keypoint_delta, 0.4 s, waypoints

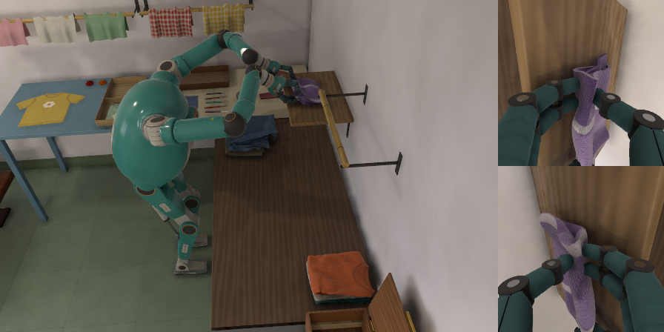R 165 1011 1577, 79 60 11, -60 80 -2, 8, tips 0 -16 145, 12 9 145, -12 8 146. L 149 1012 1715, 79 60 10, 60 -80 2, 9, tips 0 17 145, 12 -9 146, -12 -9 146. Base. Camera 2170, -3 67 74, 100 5 0

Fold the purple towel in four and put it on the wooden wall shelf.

R498496500521471500483525499t500486501i500520501m500521501 L499495500520473499482525499t500513500i500480501m500480501 B500500500
